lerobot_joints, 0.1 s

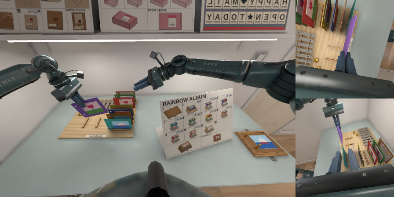R joints 100 23 -103 81 -25 43 -67, 505 84 305, -8 87 -48, 100 9 0, 20. L joints 82 70 -75 96 -78 91 -60, 453 350 223, 2 -28 -96, -100 -8 0, 4. Torso joints 435. Base. Head 4 39. Camera 115 6 554, 78 5 -63, 7 -100 0
{"right_j1.pos": 100.4, "right_j2.pos": 23.3, "right_j3.pos": -102.8, "right_j4.pos": 80.9, "right_j5.pos": -24.8, "right_j6.pos": 43.1, "right_j7.pos": -66.8, "right_grip.pos": 18, "left_j1.pos": 82.5, "left_j2.pos": 70.5, "left_j3.pos": -74.5, "left_j4.pos": 95.9, "left_j5.pos": -77.6, "left_j6.pos": 90.7, "left_j7.pos": -59.5, "left_grip.pos": 3, "t1.pos": 434.5, "forward.pos": 0.0, "left.pos": 0.0, "turn_left.pos": 0.0, "pan.pos": 3.9, "tilt.pos": 39.0}

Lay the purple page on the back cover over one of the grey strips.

{"right_j1.pos": 100.4, "right_j2.pos": 23.3, "right_j3.pos": -102.7, "right_j4.pos": 80.9, "right_j5.pos": -24.7, "right_j6.pos": 43.1, "right_j7.pos": -66.8, "right_grip.pos": 18, "left_j1.pos": 83.3, "left_j2.pos": 64.7, "left_j3.pos": -73.2, "left_j4.pos": 97.3, "left_j5.pos": -76.2, "left_j6.pos": 90.2, "left_j7.pos": -52.1, "left_grip.pos": 0, "t1.pos": 434.5, "forward.pos": 0.2, "left.pos": -0.1, "turn_left.pos": 0.0, "pan.pos": 3.9, "tilt.pos": 38.9}
